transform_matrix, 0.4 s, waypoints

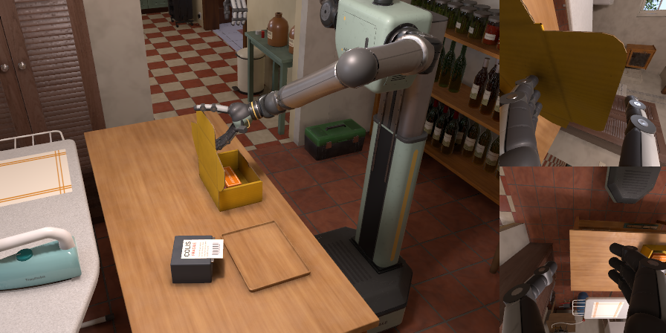R 380 -556 438, 9 3 -100, -14 99 2, 80, tips 0 -49 145, 23 48 147, 0 48 147, -23 48 147. L 676 18 271, 88 -32 -35, 33 -12 94, 126, tips 0 75 145, 23 -73 147, 0 -73 146, -23 -73 146. Base. Camera 1056 1325 998, -31 -78 -54, -93 37 0
right matrix: -0.986 -0.137 0.090 0.380 -0.135 0.990 0.033 -0.556 -0.094 0.020 -0.995 0.438; gripper: 0.080; thumb: 0.000 -0.049 0.145; index: 0.023 0.048 0.147; middle: 0.000 0.048 0.147; ring: -0.023 0.048 0.147
left matrix: 0.345 0.332 0.878 0.676 0.939 -0.120 -0.323 0.018 -0.002 0.936 -0.353 0.271; gripper: 0.126; thumb: 0.000 0.075 0.145; index: 0.023 -0.073 0.147; middle: 0.000 -0.073 0.146; ring: -0.023 -0.073 0.146
base: 0.000 0.000 0.000

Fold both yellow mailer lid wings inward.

right matrix: -0.879 -0.394 0.270 0.399 -0.386 0.919 0.084 -0.589 -0.281 -0.030 -0.959 0.357; gripper: 0.079
left matrix: 0.340 0.339 0.877 0.675 0.940 -0.116 -0.320 0.019 -0.007 0.934 -0.358 0.271; index: 0.023 -0.073 0.146
